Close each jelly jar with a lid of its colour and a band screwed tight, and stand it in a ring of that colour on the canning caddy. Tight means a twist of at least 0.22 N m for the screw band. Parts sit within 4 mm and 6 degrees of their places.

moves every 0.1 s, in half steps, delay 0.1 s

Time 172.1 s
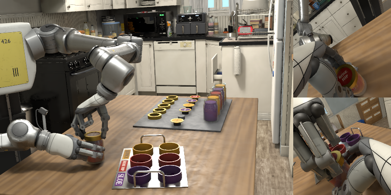C515 R448610513567547558566500425057t512512634i525585635m507586635r489546560e309591498 L449596515499600500598501480052t513484634i526415636m507416635r489454560e478539593

R453498466t499494500i500507500m500508500r500499503 L530448493500472498500t501460488
R450498464t499494499i500511500m500510500r500499506 L563454483500452500500t501460489i498521496m500518495
R455498466t499493500i500511500m500511500 L591466474500438500500t501460489e509480516
R463500470t499497500i500506500m500506500r500499506 L607478471500432500500t501461489e507484514
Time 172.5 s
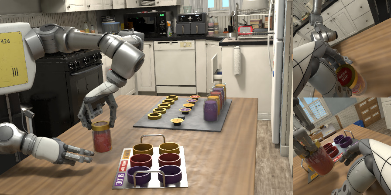C515 R438610505567547558565499424074t511506633i525596635m507596635r489545565e300588494 L462587512500600500599500512052t513484634i527415636m507416635r489454560e480534597

R479500485i500501500m500502500r500499505 L613484469498428500500t501462489i497520496e506490508
R492498498m500499500r500498504 L613486469498428500500t501462489m499517495e504490504
Rt500501500 L613488469498430498500t501463490e498490496
Rr500499501 L613490469498430498500t501462490e497492488
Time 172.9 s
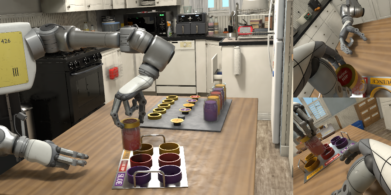C515 R436611503567547558566500424077t511505634i525597635m507598635r489543571e297587493 L487585505499600500580501560052t513484634i526415636m507416635r489454560e481531600

R498494500500500500500r500500501 L609490469498432498500t501462489
L599500474500436498500t501462489
L567504481498452496500t501462489
L536514490498470496500t501461489m500518495
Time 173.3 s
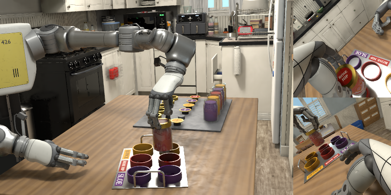C515 R436610503567547558566500424076t511505634i525597635m507597635r489543571e297587492 L508586499499600500546500589052t513484634i526415636m506416635r489454560e480530597

L514510497t501461489i498521496
L500504500500496498500t501461489
Lt501461489
Lt501461489
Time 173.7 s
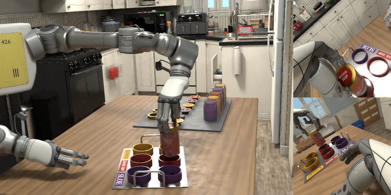C515 R436610503567547558566500424076t511505634i525597635m507597635r489543571e297587492 L510588498500600500540500592052t513484634i527415636m507416635r489454560e480531597

L496496502t501462489i497520496
Lt501462489
Lt501462489m500517495
Lt501462489
L494494504t501461489m500518495
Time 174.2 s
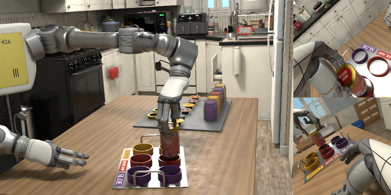C515 R436610503567547558566500424076t511505634i525597635m507597635r489543571e297587492 L510588498500600500540500591052t513484634i526415636m507416635r489454560e480531596

Lt501461489
Lt501461489
Lt501461489
Lt501461489
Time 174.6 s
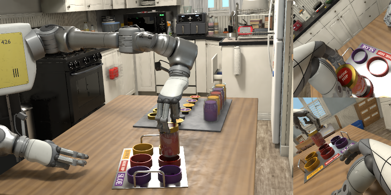C515 R436610503567547558566500424076t511505634i525597635m507597635r489543571e297587492 L510588499500600500540500591052t513484634i526415636m508416635r489454560e480531597

Lt501462489
L494502504500500502500t501462489
L494512504500500504500t501462489
L494522504t501461489
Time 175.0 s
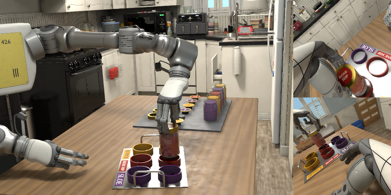C515 R436610503567547558566500424076t511505634i525597635m507597635r489543571e297587492 L510590499498600500540501591052t513484634i526415636m508416636r489454560e480533597

L494524502t501461489
L494522502t501461489
L496520502t500463490i498519496m499517495
L496514502t500482497i499509499m500508498
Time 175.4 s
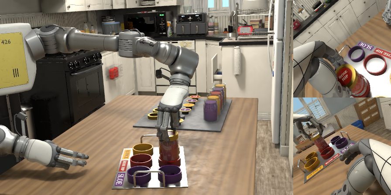C515 R436610503567547558566500424076t511505634i525597635m507597635r489543571e297587492 L510596499498600500540501591052t513484634i526415636m507416635r489454560e480536596

L496506502t500501500i499500500m500500501
Li500499500m500499500
hold
L496496504t500499500i500499500m500499499
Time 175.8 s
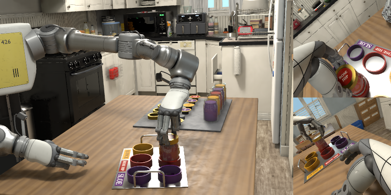C515 R436610503567547558566500424076t511505634i525597635m507597635r489543571e297587492 L510597499498600500540501591057t513486634i526413636m507414636r489454560e480537596

Lt500500499i500499500m500499500
Lt499504500i500495500m500495500r500500501
Lt499508500i500492500m500492500r500502505
Li500492500m500492500r500503507
Lt500503500i499496500m500496500r500503507
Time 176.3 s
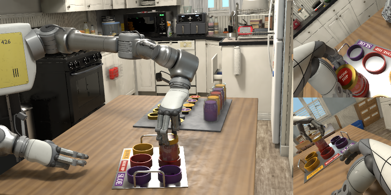C515 R436610503567547558566500424076t511505634i525597635m507597635r489543571e297587492 L510597499498600500540501591071t511493634i526406636m507407636r489456565e480537596

L496492502i499500500r500501506
L496472502t500499500i500502500m499501500
L498454508t500497500i500501500m499502500r500499503e500476498
L501456532500504500500t501496500i500504500m500504500e509474520
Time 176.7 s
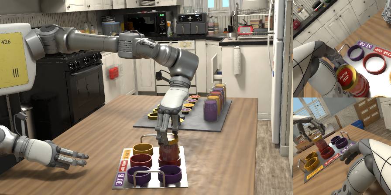C515 R436610503567547558566500424076t511505634i525597635m507597635r489543571e297587493 L510594499498600500540501591071t511493634i526406636m507406636r489457570e480534597

L507470560500506500500t500493500i500502500m500503499
L516486591500508500500t501480498i499509499m500510498r500500497
L521494611498508502500t500499500i500501500m500501500r500501500
L523504621500508502500t499504500
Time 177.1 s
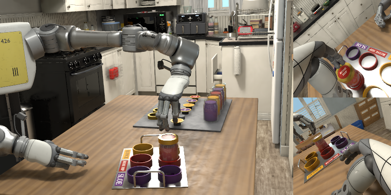C515 R436610503567547558566500424076t511505634i525597635m507597635r489543571e297586493 L512588514499600500545501589052t514480633i525412635m507413634r489456570e486531615

L521506621500508500500r500500502e514490593
L519504619500510500500m500498500
L521504619500510502500
L521506619500510502500
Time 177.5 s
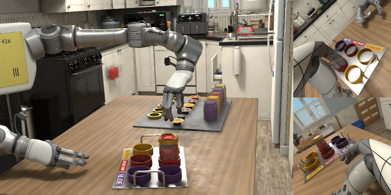C515 R436610503567547558566500424076t511505634i525597635m507597635r489543571e297587492 L517590539499600499550501586063t512488634i525409636m507410635r489457572e488529636

L523508621500508502500
L523508621500510500500
L521508619502510500500
L521508619502510500500e488480554
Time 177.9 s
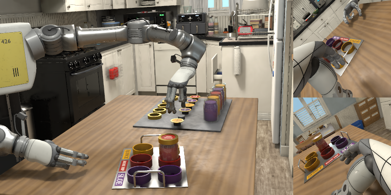C515 R436610503567547558566500424076t511505634i525597635m507597635r489543571e297587492 L522592565499600498556502583064t512489634i525409636m507409635r489456572e486526653

L521508619500508502500
L521508619500508502500
L523510619500510500500
L523510619500510500500
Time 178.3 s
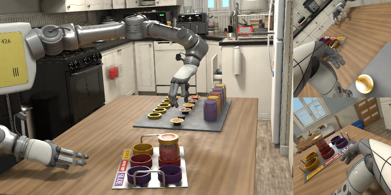C515 R436610503567547558566500424076t511505634i525597635m507597635r489543571e297587493 L527594590499600498561503579064t512489634i525409636m507409635r489456572e482521665

L521512619502508500500
L521514617502508500500
L519514609500508500500
L513518579500506500500
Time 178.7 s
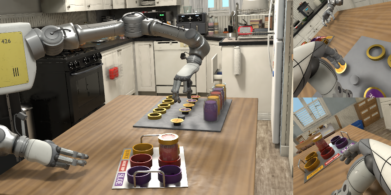C515 R436610503567547558566500424076t511505634i525597635m507597635r489543571e297587492 L532597616499600498566503575064t512489634i525409636m507409635r489456572e480520671

L506520546502504500500
L501516520
L498508506
hold
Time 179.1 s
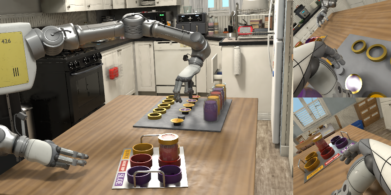C515 R436610503567547558566500424076t511505634i525597635m507597635r489543571e297587492 L534601625498600498568503573064t512489634i525409636m507409635r489456572e480522672

hold
hold
hold
Le504520500
Le502534508
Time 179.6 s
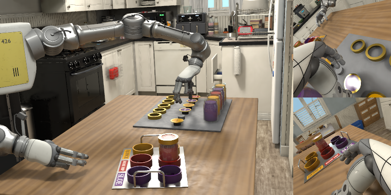C515 R436610503567547558566500424076t511505634i525597635m507597635r489543571e297587492 L534601625498600498568502573064t512489634i525409636m507409635r489456572e479523672

Le499542512
Le498544508
Le496548506
Le498552508
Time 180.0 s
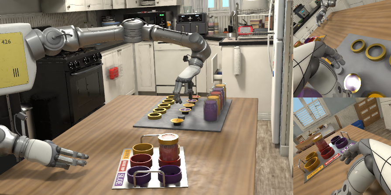C515 R436610503567547558566500424076t511505634i525597635m507597635r489543571e297587492 L534601625498600498568503573064t512489634i525409636m507409635r489456572e479527674

Le496564510
Le495570512
Le493576512
Le493578512
Le493578512
Le491578512
Le491578512
Le491578512
Le491578512
Le491578512
Le491578512
Le491578512
Le491578512
Le491578512
Le491578512
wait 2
L498500500
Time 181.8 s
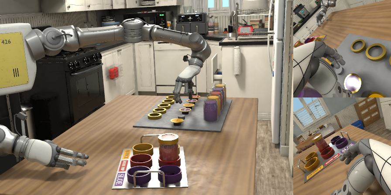C515 R436610503567547558566500424076t511505634i525597635m507597635r489543571e297587492 L534601625498600498568502573064t512489634i525409636m507409635r489456572e479527674

L498510500
L498524500
L498536500
L498540502
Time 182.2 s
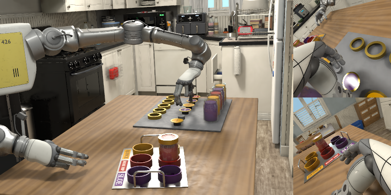C515 R436610503567547558566500424076t511505634i525597635m507597635r489543571e297587492 L534608625498600498568503573064t512489634i525409636m507409635r489456572e479531673

L498532502
L496524500t500497500i500501500m500502500
L496514500t501494500i500505500m500505500
L496506500i500508500
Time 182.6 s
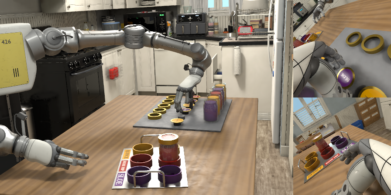C515 R436610503567547558566500424076t511505634i525597635m507597635r489543571e297587492 L534613625498600498568503573060t513486634i525410636m507411635r489456572e480535672

Lt501496500i500505500m500505500
Lt501496500i500505500m500505500
Lt500501500i500501500m500501500
Lt500498500i500503500m500501500r500500498
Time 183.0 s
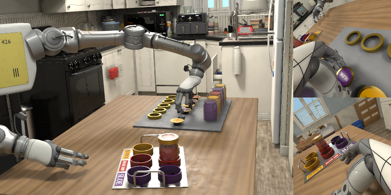C515 R436610503567547558566500424076t511505634i525597635m507597635r489543571e297587492 L534613624498600498568502573051t513483634i526417636m507416635r489456572e480535672

Lt500497500r500500497
Lm500501500r500500497
Lt500496500i500503500m500502500r500500497
Lr500499498
Li500504499
hold
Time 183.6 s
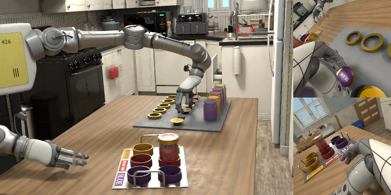C515 R436610503567547558566500424076t511505634i525597635m507597635r489543571e297587492 L534613624498600498568502573049t513482634i526418636m507417636r489456567e480535672

Lt500496499r500500499
hold
L498486500
L498468500
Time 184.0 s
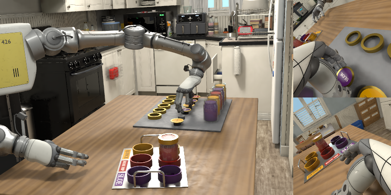C515 R436610503567547558566500424076t511505634i525597635m507597635r489543571e297587492 L534613624498600498568502573049t513482634i526418635m507417636r489456566e480534672

L496452502500486500500
L496446502500460500500
L500436496498434500500
L507428488498414500500
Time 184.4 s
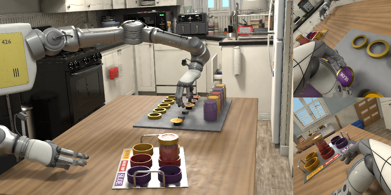C515 R436610503567547558566500425076t511505634i525597635m507597635r489543571e297587492 L535603624499600498552502585049t513482634i526418635m507417636r489456566e476522679

L517426477498404500500
L528434463498400500500
L532452457500408500500
L530468461498426500500
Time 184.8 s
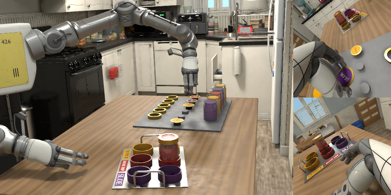C515 R436610503567547558566500424076t511505634i525597635m507597635r489543571e297587492 L540589618500600499485501599049t513482634i526418635m507417636r489456566e469501682

L526478465498440498500
L525480467498444498500
L524484465498444498500
L522486461498444498500
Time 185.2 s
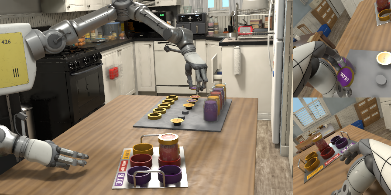C515 R436610503567547558566500424076t511505634i525597635m507597635r489543571e297587492 L546585611500600499442501582049t513482634i526418635m507417636r489456566e469500682

L524488461498446496500
L530490459500440496500e528582495
L538494454500424498500e541618476
L536500452498424496500
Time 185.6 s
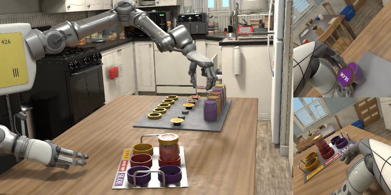C515 R436610503567547558565500424076t511505634i525597635m507597635r489543571e297587492 L552583603500600499413501549049t513482634i526418635m507417636r489456566e474516681

L524508465498444496500
L509512482500466496500
L498508496
L496504502
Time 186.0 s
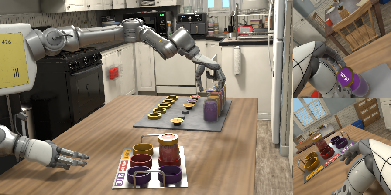C515 R436610503567547558566500424076t511505634i525597635m507597635r489543571e297587492 L557586596502600499401502515049t513482634i526418635m507417636r489456566e479528675

L498500502500500500500
hold
hold
hold
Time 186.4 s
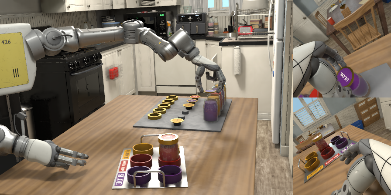C515 R436610503567547558566500424076t511505634i525597635m507597635r489543571e297587492 L558586596502600499401502514049t513482634i526418635m507417636r489456566e479529674

L496518502502500498500
L498536502504500498500
L498540502504500500500
L498530500t500497500i499502500
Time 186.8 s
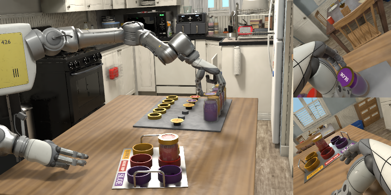C515 R436610503567547558566500424076t511505634i525597635m507597635r489543571e297587492 L558591596503600501401502514049t513482634i526418635m507417636r489456566e479533673

L498516502t500499500i500501500
L496504502t500501500i500499500m500499500
hold
Lt500501500i500499500m500498500
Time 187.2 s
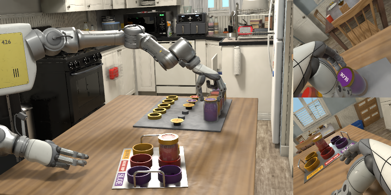C515 R436610503567547558566500424076t511505634i525597635m507597635r489543571e297587492 L558595596502600502401502514051t513483634i526417635m507416636r489456566e479534673

Lt500501500i500499500
Lt499503500i500497500m500497500
Lt499505500i500494500m500495500r500500502
Lt499504500r500501503
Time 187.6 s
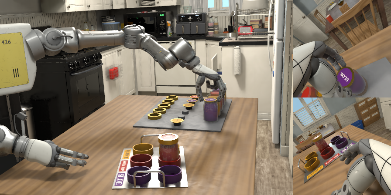C515 R436610503567547558566500424076t511505634i525597635m507597635r489543571e297587492 L558595596502600502401502514055t513485634i526415635m507414636r489456566e479534673

Lr500501504
L498490502
L498470502r500500502
L486456505500496500500t500501500i500498500m500498500
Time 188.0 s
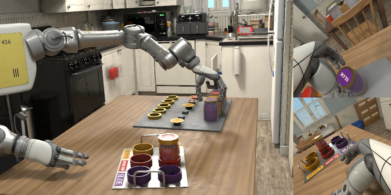C515 R436610503567547558566500424076t511505634i525597635m507597635r489543571e297587492 L558594597502600502401502514062t512488634i526411635m507411636r489457570e479533673

L451462516500486500500t499504500i500496500m500496500r500500501
L417478526500478500500
L396494535500474502500
L388504539498472502500t500501500
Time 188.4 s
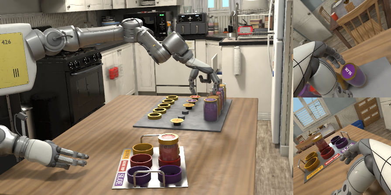C515 R436610503567547558566500425076t511505634i525597635m507597635r489543571e297587492 L546588600503600502400503503069t512491634i526407635m507407636r489457571e475521680

L388512539498472502500
L386516539500472504500
L386518539500472504500
L388522539500472504500
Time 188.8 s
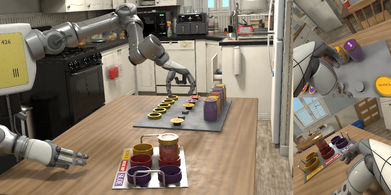C515 R436610503567547558566500424076t511505634i525597635m507597635r489543571e297587492 L519592609502600500402502479069t512492634i526407635m507407635r489457571e470504683

L392530537500472504500
L406538534500474504500
L441542523500482502500
L471538511500488502500
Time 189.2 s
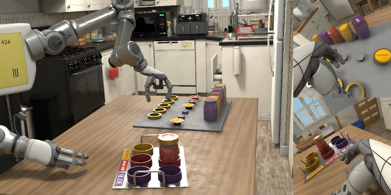C515 R436610503567547558566500424076t511505634i525597635m507597635r489543571e297587492 L501598615501600500407501463070t512492634i526407635m507407635r489457571e470505683

L488526503
L494512502
hold
hold
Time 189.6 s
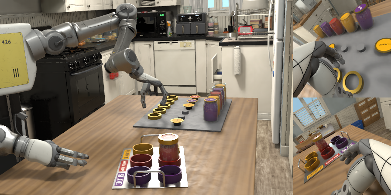C515 R436610503567547558566500424076t511505634i525597635m507597635r489543571e297587492 L500603616500600500408500460070t512492634i526407635m507407635r489457571e471511684

hold
hold
hold
L498510502
L500524502
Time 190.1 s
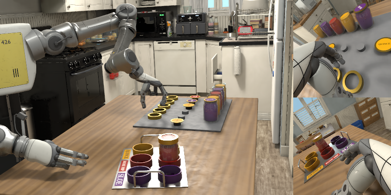C515 R436610503567547558566500424076t511505634i525597635m507597635r489543571e297587492 L500604616500600500408500460070t512492634i526407635m507407635r489457571e471513685

L500536502
L500538502e508552502
L498534502
L496524500t500498500i500502500m500502500
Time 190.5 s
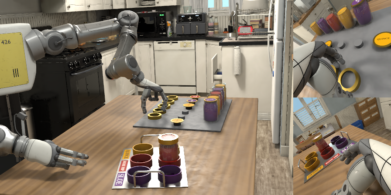C515 R436610503567547558566500424076t511505634i525597635m507597635r489543571e297587492 L500612616500600500408500460070t512492634i526407635m507407635r489457571e473522686

L496514500t501494500i500506500m500505500
L498506502t501491500i500509500m500509500
Lt502489500i500511500m500511500
Lt501496500i500505500m500505500
